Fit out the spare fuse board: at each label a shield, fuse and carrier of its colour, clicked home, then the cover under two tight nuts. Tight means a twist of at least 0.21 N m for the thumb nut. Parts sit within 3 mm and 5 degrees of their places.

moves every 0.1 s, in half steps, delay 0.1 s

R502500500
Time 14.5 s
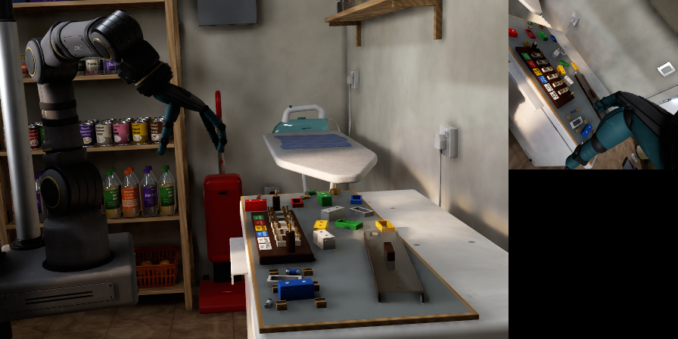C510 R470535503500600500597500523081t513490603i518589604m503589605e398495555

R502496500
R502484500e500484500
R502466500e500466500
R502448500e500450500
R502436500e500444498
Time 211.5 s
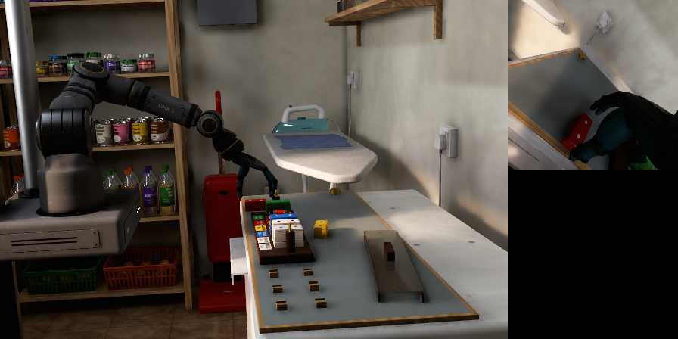C510 R496586629500600500600500500068t513499605i520580605m505580605e397509619

R500524498
hold
hold
hold
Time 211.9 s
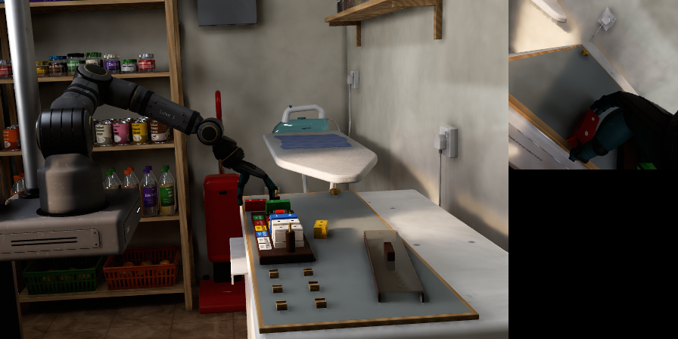C510 R496590629500600500600500500068t513499605i520580605m505580605e398511619

hold
Rt500505500i500495500m500495500
Rt500510500i500489500m500489500
Rt500511500i500488500m500488500
Rt500502500i500499500m500499500
Rt501511500i499496500m500497499
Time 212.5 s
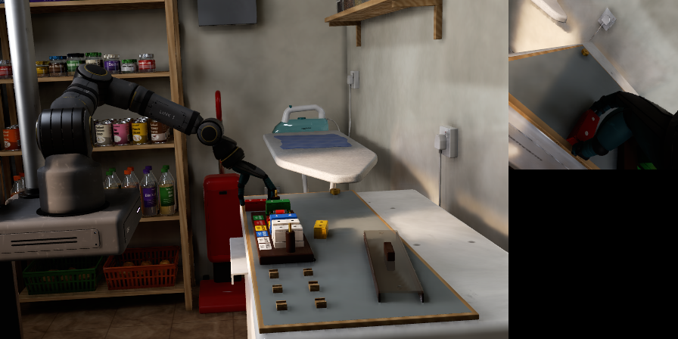C510 R496590629500600500600500500053t513506605i520571605m505572606e398511619

Rt501523497i499491499m500492498
Rt502530495i499485499m500486497
hold
Rt502530494i499482498m499483497
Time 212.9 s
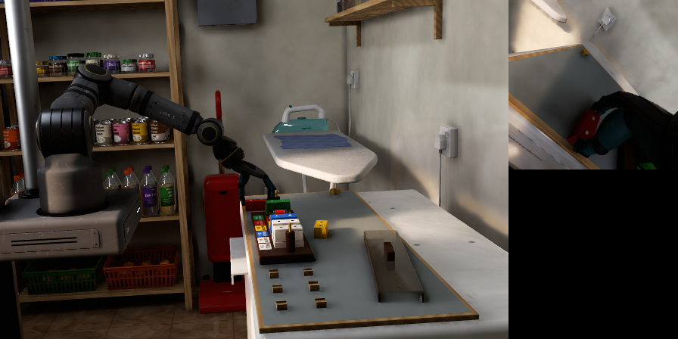C510 R496590629500600500600500500050t513509605i520572605m506572605e398511619

R500496498t502530493
R502484498
R502468498
R503442492
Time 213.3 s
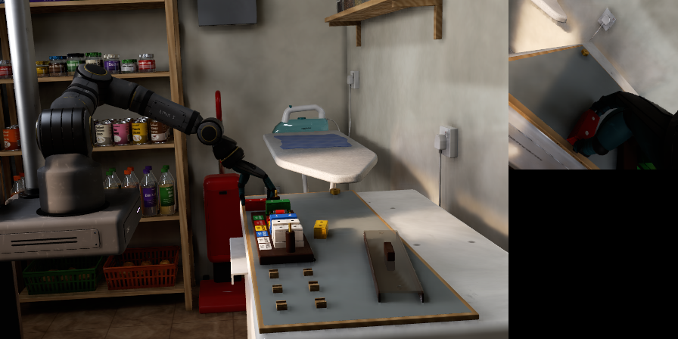C510 R495589629500600500600500500050t513508605i521571605m505571605e398510619

R505412481500498500500e484468485
R513394455e490450476
R522392422500496500500e507434467
R531412389e527422458
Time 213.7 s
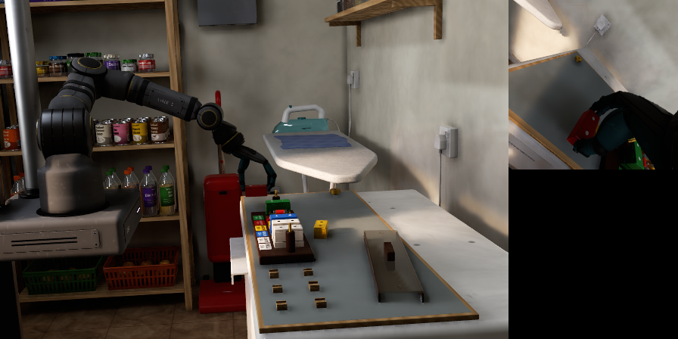C510 R496578627500600500600500501050t513508605i521571605m505571605e396506617

R539442364500496500500e548420451
R543472349498496500500t502529494i498484498m500485497
R544494343
R544514347498496500500e590440431
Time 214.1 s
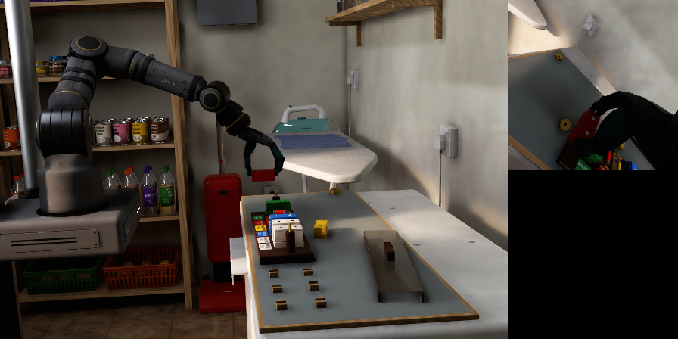C510 R502566608500600500600500503050t513508605i520571605m505571605e402493610

R540538360e595458434
R531552391500496500500e587480449
R519558428
R510548461
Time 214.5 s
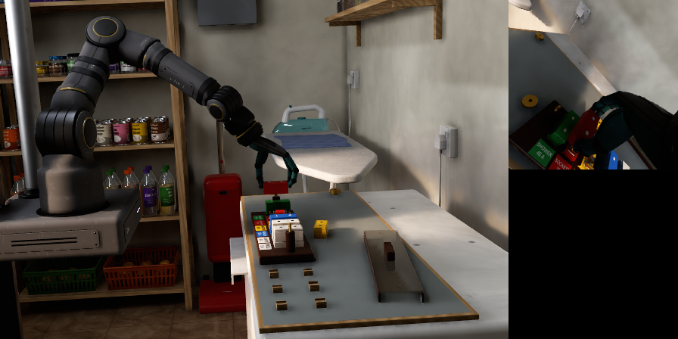C510 R508571586500600500600500505050t513508605i520571605m506571605e417485599

hold
hold
hold
hold
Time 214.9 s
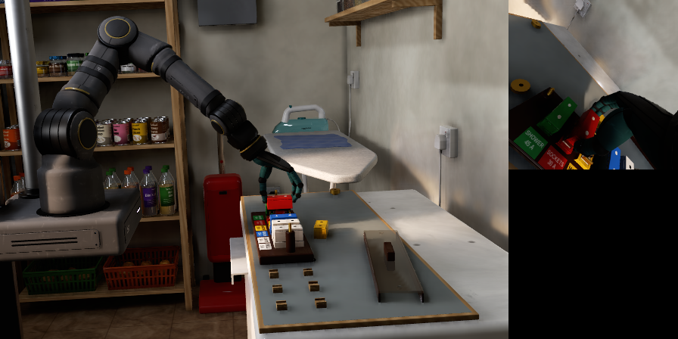C510 R509577581500600500600500506050t513508605i520571605m506571605e422486598

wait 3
R500502498
R502504498
R502506498
R502508498
R500510498
